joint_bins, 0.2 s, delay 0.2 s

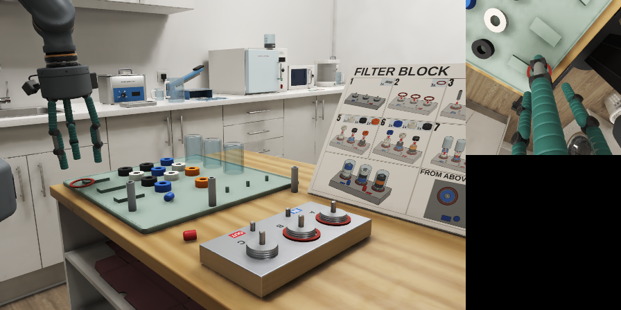R joints -88 86 7 132 -9 42 1, 334 173 78, 7 2 -100, -19 -98 -4, 65. Torso joints 718. Base. Camera 40 -687 267, 64 74 -22, 75 -66 -2

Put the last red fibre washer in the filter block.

128 128 129 129 129 126 127 130 128 128 128 128
